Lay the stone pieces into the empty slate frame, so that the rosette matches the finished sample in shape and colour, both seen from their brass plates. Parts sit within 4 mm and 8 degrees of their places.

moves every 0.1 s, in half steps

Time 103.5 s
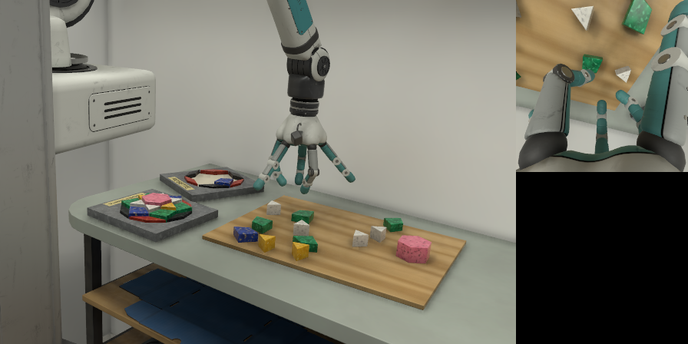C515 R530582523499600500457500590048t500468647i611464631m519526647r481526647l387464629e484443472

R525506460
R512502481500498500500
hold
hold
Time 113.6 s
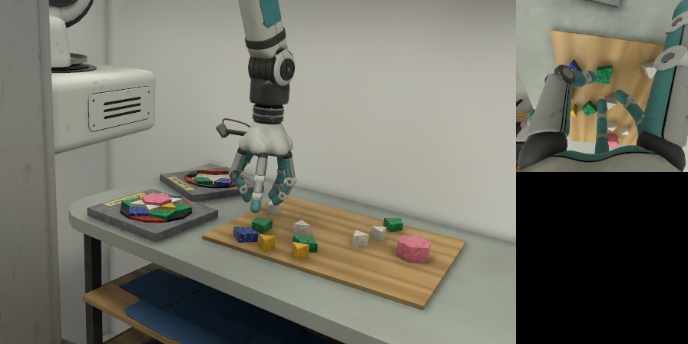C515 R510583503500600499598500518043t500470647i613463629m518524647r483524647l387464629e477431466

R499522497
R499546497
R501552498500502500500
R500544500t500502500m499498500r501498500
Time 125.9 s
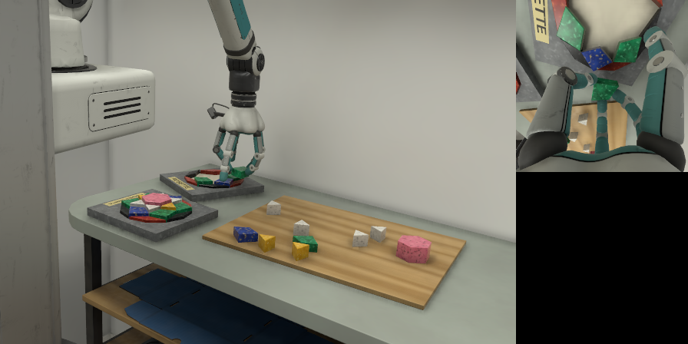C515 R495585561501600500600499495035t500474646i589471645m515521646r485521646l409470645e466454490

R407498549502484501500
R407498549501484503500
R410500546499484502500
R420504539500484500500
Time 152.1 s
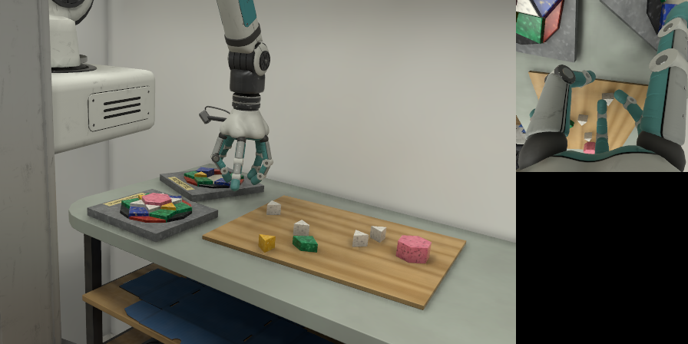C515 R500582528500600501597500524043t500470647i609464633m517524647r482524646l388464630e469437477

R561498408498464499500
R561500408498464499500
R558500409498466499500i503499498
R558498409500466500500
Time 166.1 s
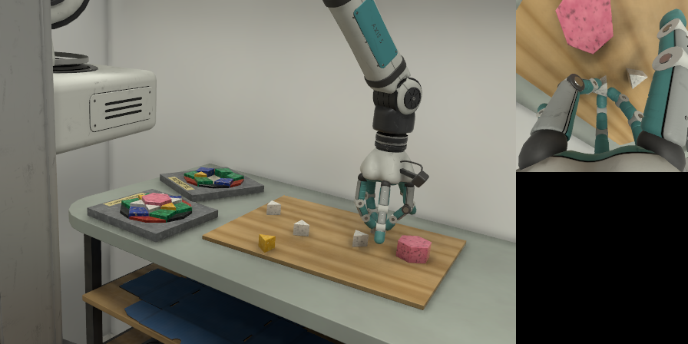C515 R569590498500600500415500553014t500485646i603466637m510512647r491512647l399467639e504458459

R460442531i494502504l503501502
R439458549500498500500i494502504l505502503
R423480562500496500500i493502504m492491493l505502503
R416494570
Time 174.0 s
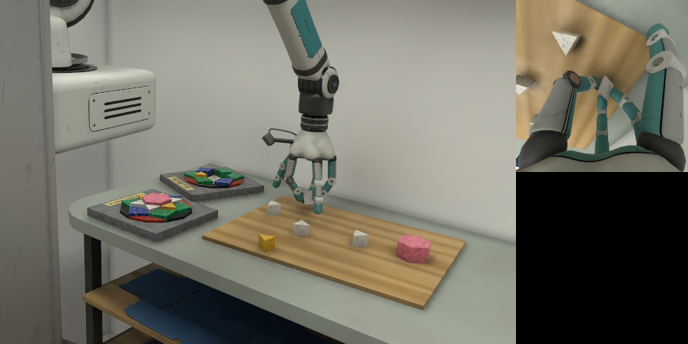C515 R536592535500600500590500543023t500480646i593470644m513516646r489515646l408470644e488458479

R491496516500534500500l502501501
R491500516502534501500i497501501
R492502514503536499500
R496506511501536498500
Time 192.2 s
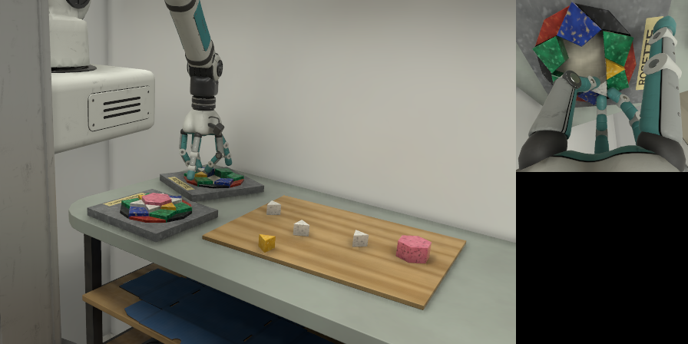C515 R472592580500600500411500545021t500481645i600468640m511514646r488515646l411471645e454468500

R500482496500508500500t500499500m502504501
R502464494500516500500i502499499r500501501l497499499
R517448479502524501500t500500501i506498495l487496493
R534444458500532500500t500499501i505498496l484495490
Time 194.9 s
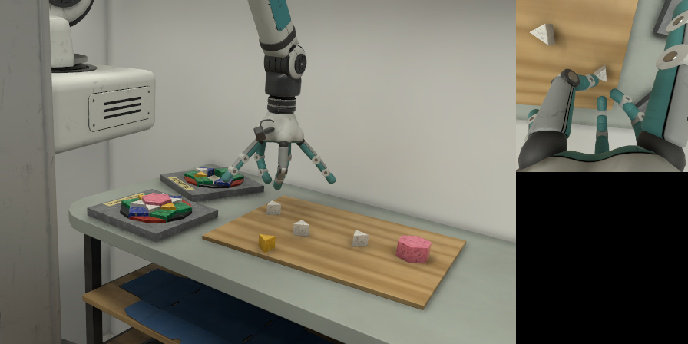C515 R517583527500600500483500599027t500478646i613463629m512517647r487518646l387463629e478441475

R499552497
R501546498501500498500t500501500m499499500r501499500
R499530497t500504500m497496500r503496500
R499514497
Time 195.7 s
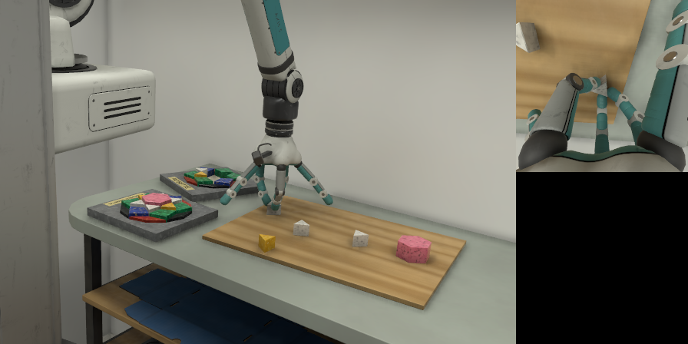C515 R517594527500600500483500599017t500483648i613463629m510513648r491513647l387463629e481449479

Rt500506495i497501502m495495495r504495496l503501503
R499500497t500511493i494502505m493492493r506492494l506502505
Rt500513493i494502505m492491493r507492494l506502505
Ri494502505r507492494l506502505
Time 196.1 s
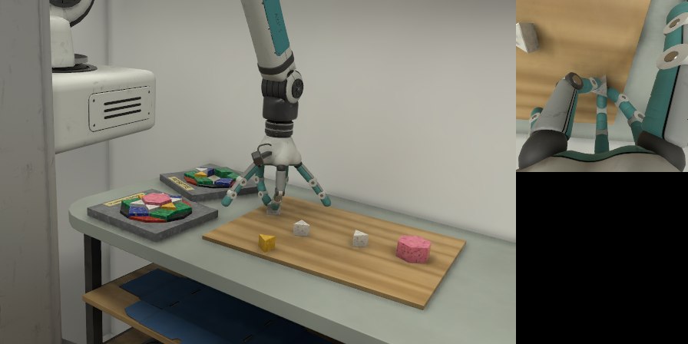C515 R517594527500600500483500599015t500484646i608465633m509512646r491512646l392465633e481449479

R499488497i494502505l506502505
R501472498i494502505l506502505
R494454510500502500500t500509495i494502504m494493495r506493495l506502504
R479440530500504500500t500507496i494502504m495494496r505495496l506502504
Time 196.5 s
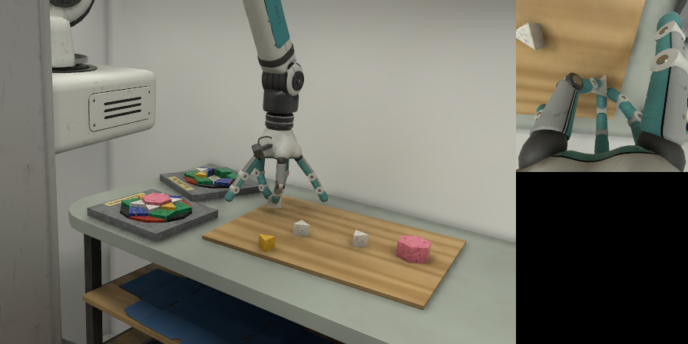C515 R516589528500600500484500599014t500484646i601467639m509512646r491512646l398467638e479445477

R463448554500504500500i494502504l507502504
R451472575i493502504m494494496l507502504
R444490587500504500500i494502503l507502504
R440496590l506502503
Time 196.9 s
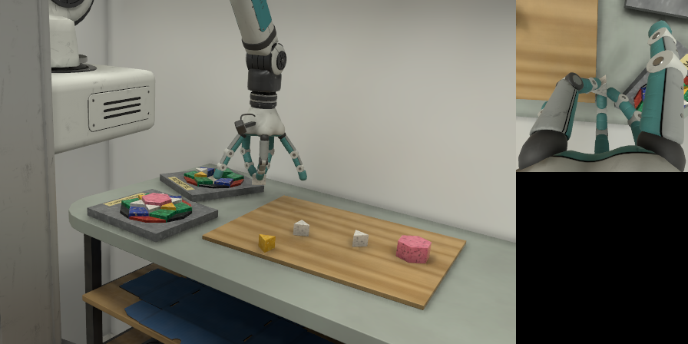C515 R508582540500600500486500599015t500484646i595469643m509512646r491512646l405469642e472445482

R440498590500504500500i497501502r506495497l505502502
R443498589i497501501
R443498589502502501500
R443498589502504501500
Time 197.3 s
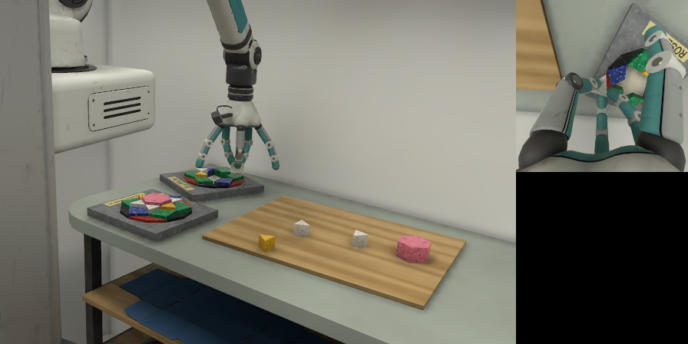C515 R494582563501600499489501599015t500484646i589471645m509512647r491512646l411471645e464453491

R444500587502504501500
R448502582502504501500
R457506565
R473514541502502501500t500508496r506494496
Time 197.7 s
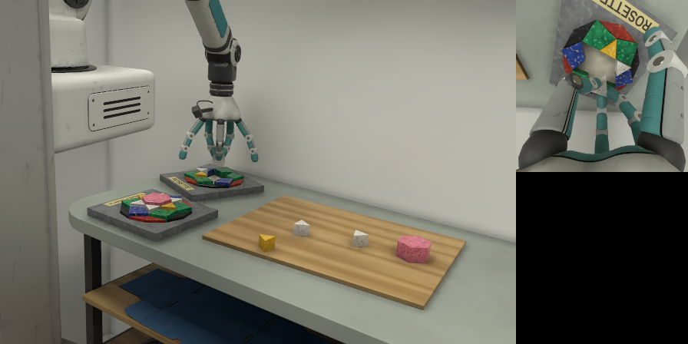C515 R482583581500600499492501600015t500484646i589471645m509512647r491512647l411471645e458466498

R488512519502502501500
R499504504
R501498498
hold
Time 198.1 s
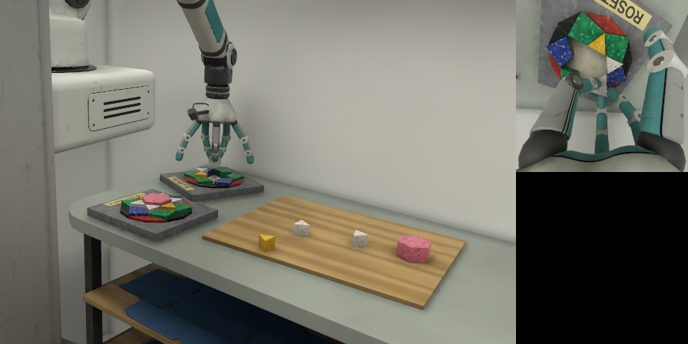C515 R480585584500600500493500600015t500484646i589471645m509512647r491512646l411471645e457470499

hold
R501506496500502500500
R501514496500504500500
R501522496
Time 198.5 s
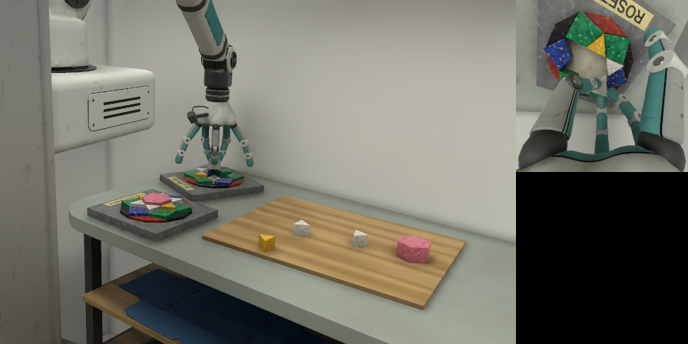C515 R480587584500600500495500600015t500484646i589471645m509512647r491512646l411471645e457471500

R501522496
R501520496
R501512498
R500506504m493494496r507494496
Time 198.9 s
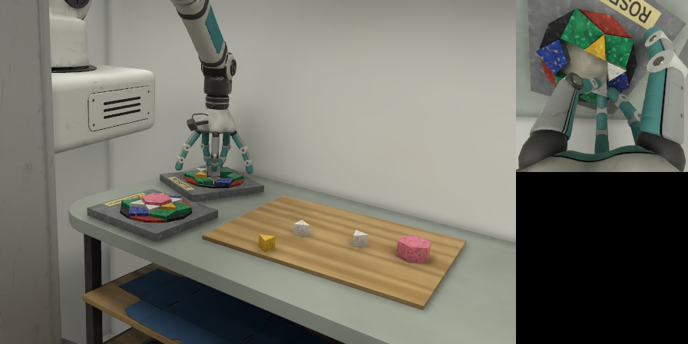C515 R480591584500600500495500600015t500484646i589471645m509512647r491512646l411471645e457474500

R499502508500502500500t500506497m495496497r505496497
R500500504t500502499m498498499r502499499
Rt500500499m500501500r500501500
R501500498t500499500m500501500r499501500
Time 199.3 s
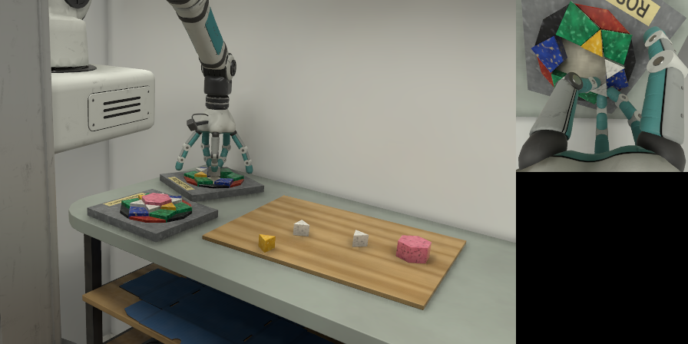C515 R480592586500600500496500600017t500482646i589471645m510512647r490513647l411471645e457477501

Rm501502500r499501500
Rt500499500r499502500
Rt500497499i502500499m502504500r498504500l498499499
Rt500497499m503505500r497505500
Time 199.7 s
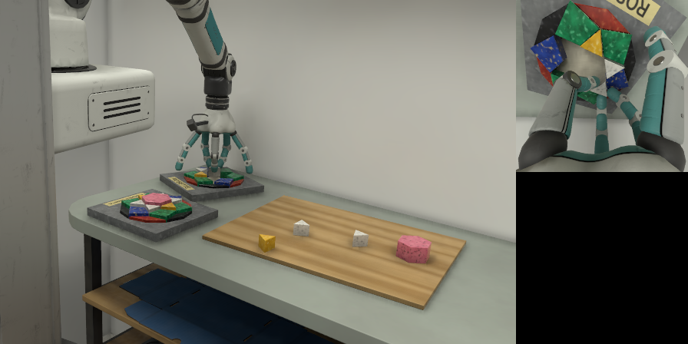C515 R480592586500600500496500600020t500480646i590471644m510513646r489514646l410471645e457477501

Rm503506501r497505501
R501484496502506501500t500500501m503505501r497505501
R502466494502514501500t500501500
R507448477500522500500t500501501i508497496r499501501l492497496
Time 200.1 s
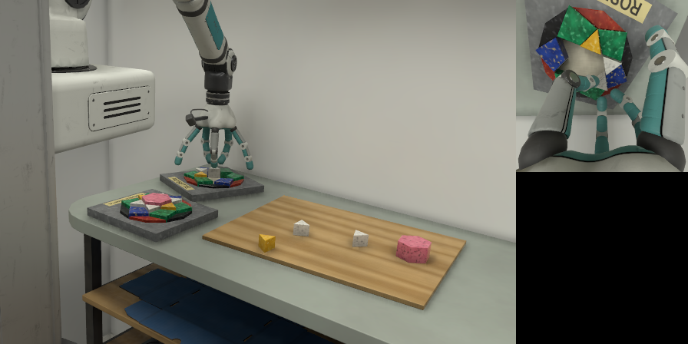C515 R480589586500600500500500600028t500479646i591471644m513518647r487519647l410471644e457473500

R513444451500528500500t500499500i515495491m500499500r501499500l488496493
R523456427500530500500m499499500l487496492
R529478406500530500500t500499500i512496492l488496491
R530494398500530500500i509497493l490497493
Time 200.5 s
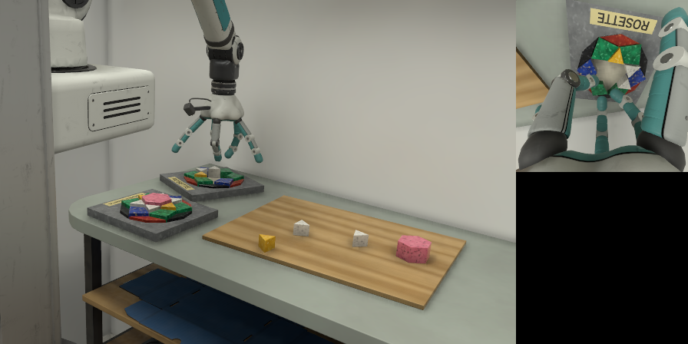C515 R486580568500600501525499597028t500479646i607465634m513518647r487518647l395466635e459455493

R530498398499530502500i507498494l493498494
R530498398497530501500l495498496
R530498398498528499500i504499496l497499497
R530498398500528500500i504499496
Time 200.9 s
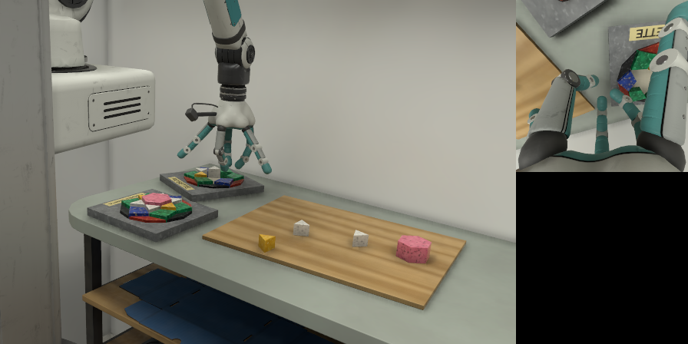C515 R492580546500600500546499589027t500478646i610465632m513518647r487518647l388464630e464443485

R531498396500530500500
R533498397498530499500
R530498398497528501500
R530498398499528502500
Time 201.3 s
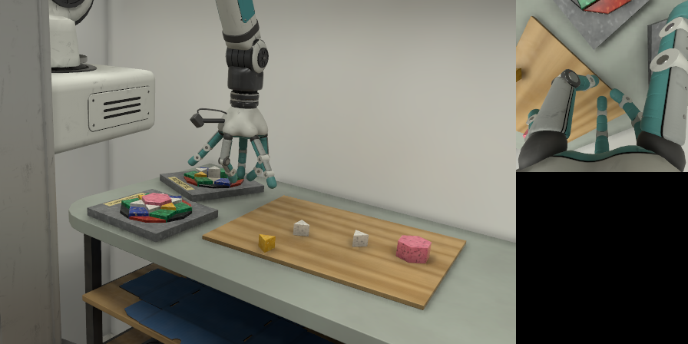C515 R498580524500600500565500576027t500478646i610465632m513518647r487518647l388463629e468434475

R530498398500530500500
R530498398498530499500
R530500398498530499500
R530500398500530500500
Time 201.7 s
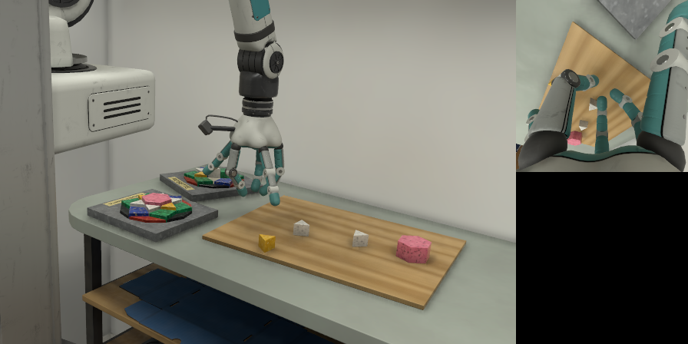C515 R505580502500600500580500559027t500478646i610465632m513518647r487518647l387463629e473429466

R529498400500530500500
R528500403498528499500
R526502413498528499500
R520504433498524499500
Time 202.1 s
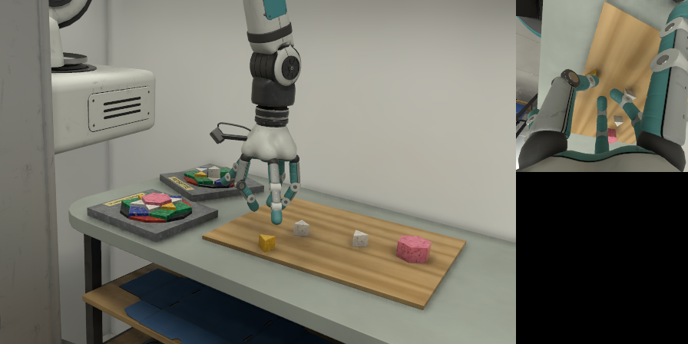C515 R511581482500600500591500541027t500478646i610465632m513518647r487518647l387463629e479425456

R512504453500520500500
R505504476500512500500
hold
hold
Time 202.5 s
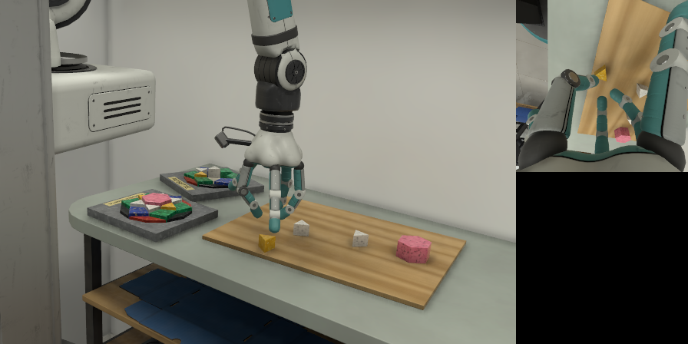C515 R512582478500600500594500534027t500478646i610465632m513518647r487518647l387463629e481425453

hold
R499520497
R499544497
R500552500
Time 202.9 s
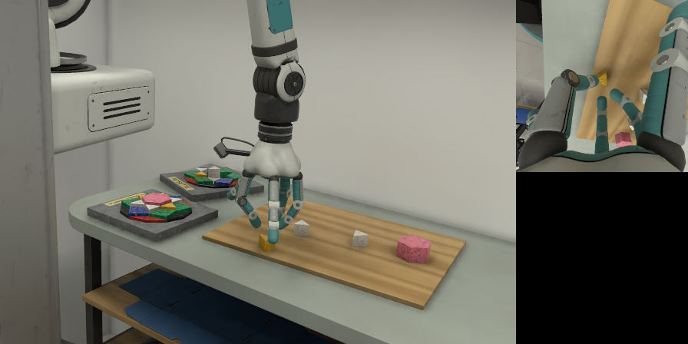C515 R512588478500600500594500534027t500478646i610465632m513518647r487518647l387463629e484429455

R500544500t500501500i503499497m499499500r501498500
R499530497t500504500m497496500r503496500
R499516497r503496500
Rt500504500m497496500r503496500
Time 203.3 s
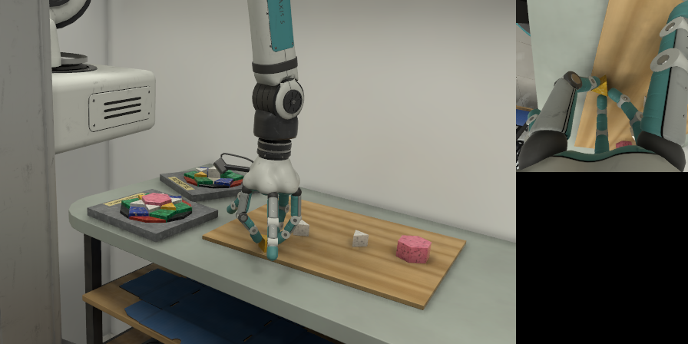C515 R512594478500600500594500534021t500481646i610465632m511515647r489515647l387463629e488434458

R498500499t500504501m497496500r503495500
Rt500504501m497495500r503495500
R499500497t500502499m498498499r502498499
Rt500506495i500499500m496495495r505495495l503501503
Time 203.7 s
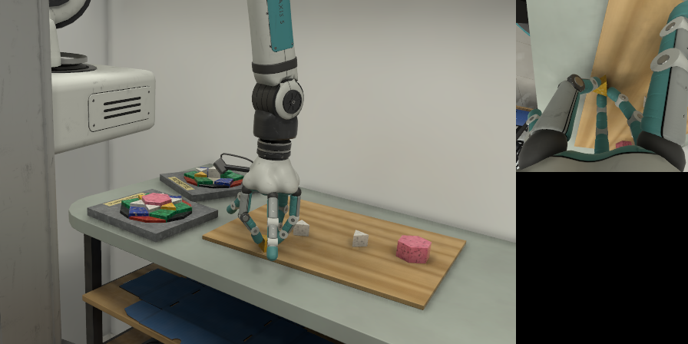C515 R512594478500600500594500534016t500483648i610465632m510513648r490513648l387463629e488434459

Rt500511492i497501502m493491493r507491493l506502505
Rt500512492i494502505m493491493r508491493
Ri493502505l506502505
R501488498t500511494i494502505l506502505
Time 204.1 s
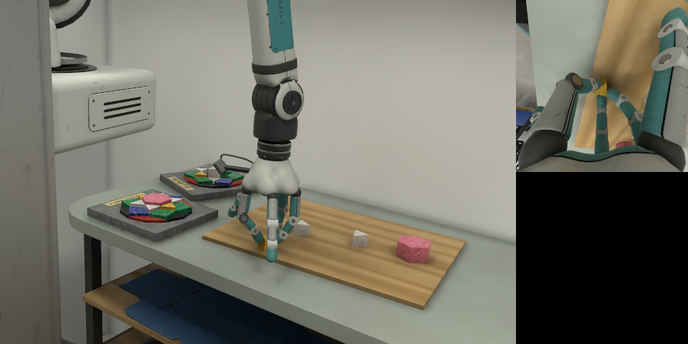C515 R512594478500600500594500534014t500485645i604466636m509512646r491512646l394465635e488434459

R499472497500498500500i494502504l506502505
R496454511500496500500i494502504l506502504
R490442537500494500500i494502504l506502504
R483448564500494500500i494502504m492492494l506502504
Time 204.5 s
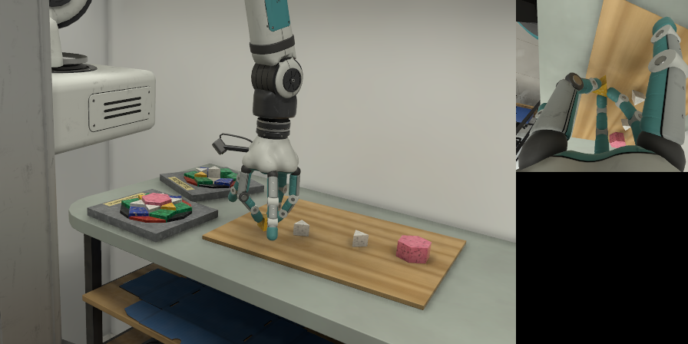C515 R511584484500600500593500537014t500485645i598468641m509512646r491512646l401468640e482428457

R477472590500494500500i494502503l507502504
R476490603500494500500i497501502l507502504
R475498606500492500500t500508495i498501501m490493494r511493493
R473498605500492500500i498501501l504502502
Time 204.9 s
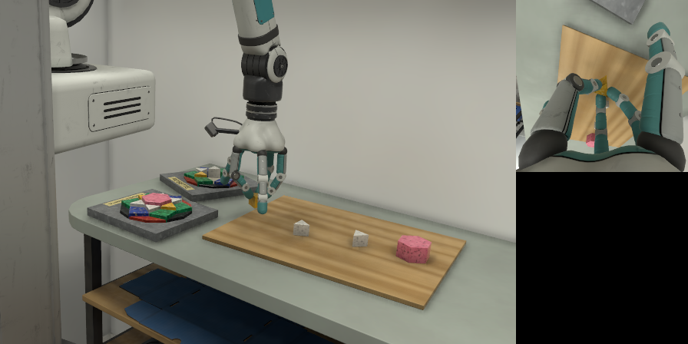C515 R506582506500600499591500542014t500486645i593470644m510511646r489511646l408470644e475430466

R474498604502494501500i499500500m490494494l503501501
R474498604502494501500i499500500m489494494
R475498604502494501500i498500501r512494493
R475498604502494501500
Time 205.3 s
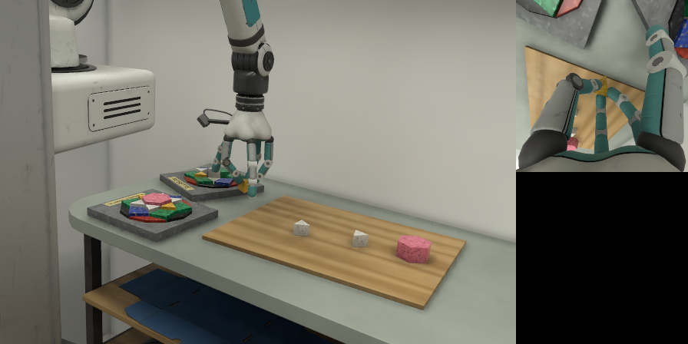C515 R500582530500600499589500546014t500486645i591470644m510512646r490511646l411471645e470436476

R475498604502494501500
R474498604502492501500
R474498604502492501500t500508496m488495494r513494493
R475498604503494499500
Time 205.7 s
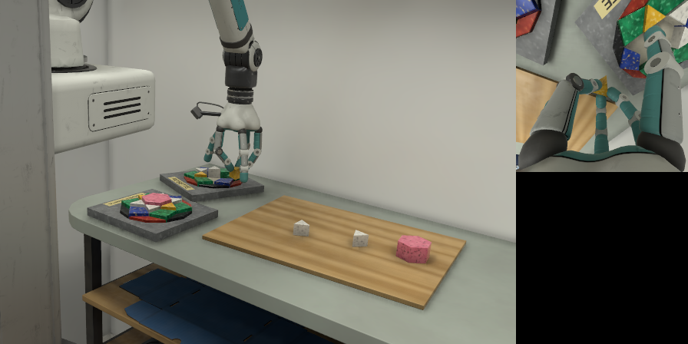C515 R495582550500600499586501550014t500486645i590470645m510512646r490511646l411471645e466446486

R475498604501494498500
R477498601500494500500t500507496m487495493r514494493
R477502594502494501500
R483506575502494501500
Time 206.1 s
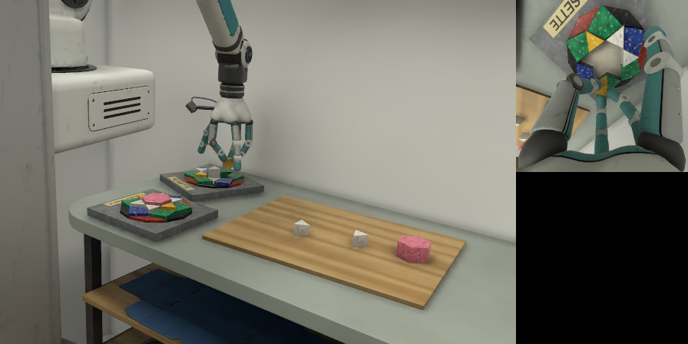C515 R489583575500600499584500555014t500486645i590470645m510512646r490512646l411471645e462460495

R489514549502494501500
R495512524m486494493r515494492
hold
R501498498
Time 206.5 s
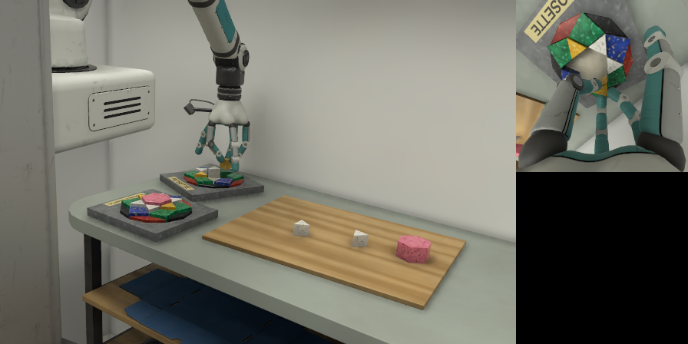C515 R488585580500600499583500556014t500486645i590470645m510512646r490512646l411471645e461468498

Rt500506497m485494493
hold
Rm484494492r516493491
hold
R503496497
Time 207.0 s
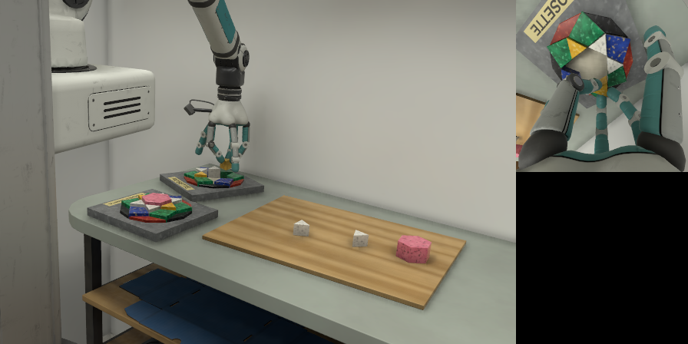C515 R488585580500600500583500556014t500486645i590470645m510512646r490512646l411471645e461468498

hold
Rt500505497m483494491r517494491
hold
hold
R500506496m484495492
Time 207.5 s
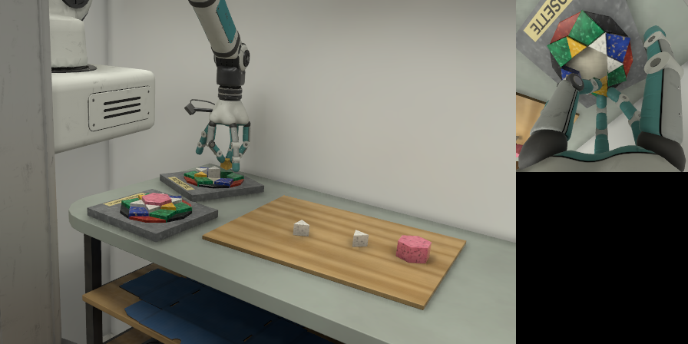C515 R488585580500600500583500556014t500486645i590470645m510512646r490512646l411471645e461468498

R500514496
R500520496
R500522496
R500520496
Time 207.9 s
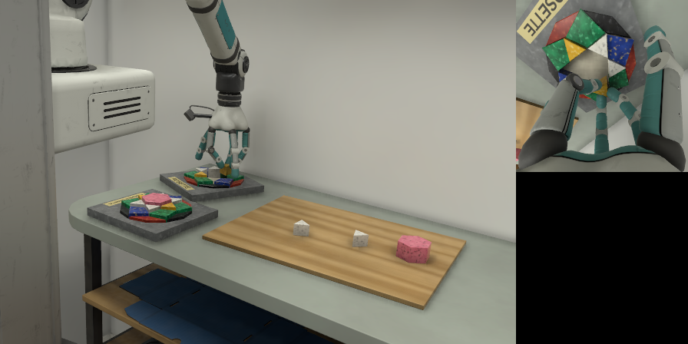C515 R488588580500600500583500556014t500486645i590470645m510512646r490512646l411471645e461471498

R501514498
R506506500501502498500
R510502502t500504498m491493494r509493494
R508498501502502501500t500501499m496499498r504498498
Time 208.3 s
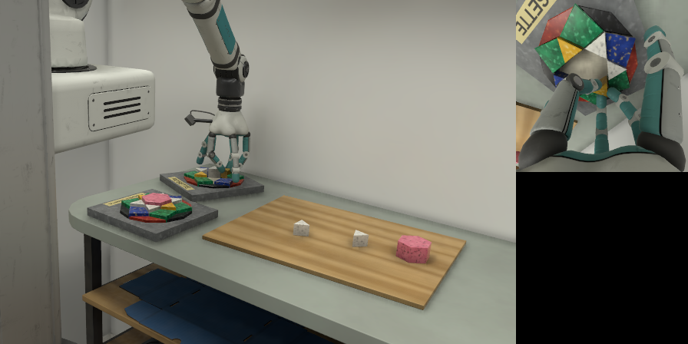C515 R489592581501600500583499555014t500486645i590470645m510512646r490512646l411471645e462473499

R504500500t500499500m500501500r500501500
hold
Rm500501500r500502500
Rt500499500m500502500r500502500
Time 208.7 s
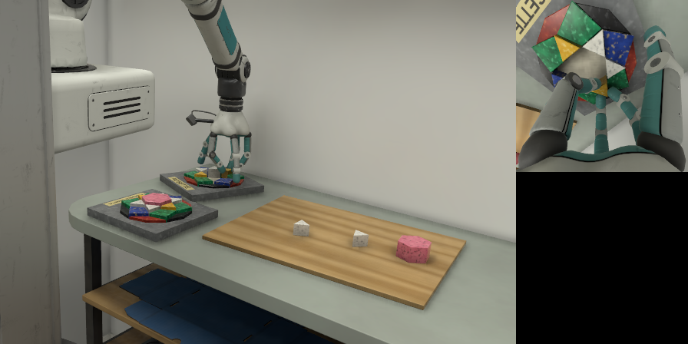C515 R489592581500600500584500555017t500484645i590470645m511513646r489512646l411471645e462474499

Rt500497500m501503500r499504500
Rt500496499m502504500r499505500
R501496496t500498499m502504500r498505500
R500482496500504500500r498504501
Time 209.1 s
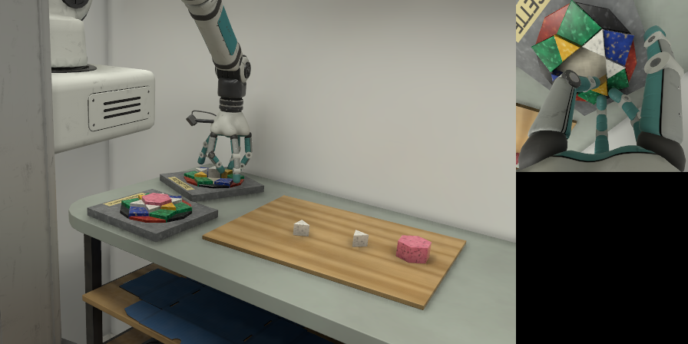C515 R489592581500600500583500555022t500481645i590470645m512515646r488515646l411471645e462474499

R502466494500510500500t500500501i505498497l495498497
R513450479500516500500t500499501i513496492r500501500l488496493
R530444458500520500500t500498501i513496492l487496492
R548458435500522500500t500498501i514496490l484495489
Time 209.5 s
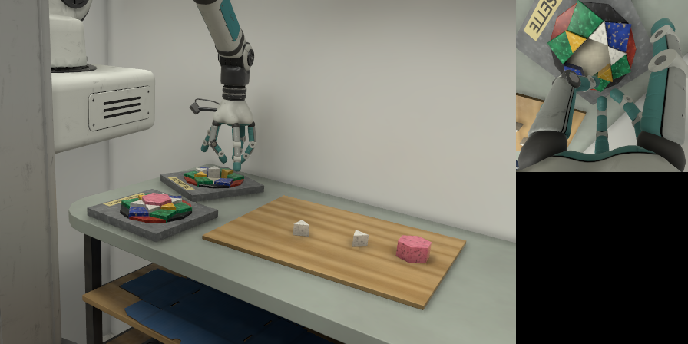C515 R491584578500600500588499547026t500481645i597468641m513517646r487518646l404468641e463464496

R560480421500522500500i512496491l488496491
R565494414499520502500t500499501i509497492l490497493
R565496414499520502500i506498495
R564498411498520499500l497499498
